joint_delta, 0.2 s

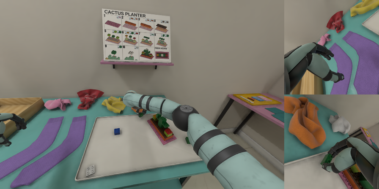R joints 98 28 -85 49 95 -108 142, 697 -167 39, 1 0 -100, 46 -89 1, 27, tips 13 19 104, 17 58 105, 3 59 105. L joints 139 98 -123 119 -120 64 -141, 522 337 186, 0 0 -100, -100 -8 0, 53, tips 13 -6 104, 18 -72 106, 3 -72 105. Torso joints 164. Base. Head -15 18. Camera 211 -22 501, 83 -24 -51, -25 -97 6

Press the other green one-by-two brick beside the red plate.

R528539516554529458502485t501515496i500489497m500494498 L500500500501499501500501t500499500i500499500m500500500 B500500500 E500500
